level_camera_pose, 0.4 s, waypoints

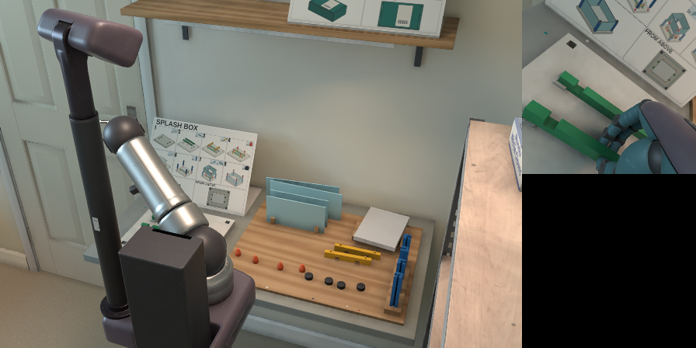R -312 1151 1497, -9 99 -14, 36 16 92, 8, tips 14 36 123, 23 59 125, 6 59 125, -10 43 56, -22 42 51. Base. Camera 1202, 0 53 85, 100 1 0
R422788624491599486536516592008t500500500i500500500m500500500r500500500l500500500 B500500500

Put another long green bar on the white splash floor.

R423788624492599485536517592000t502517493i498490496m500491496
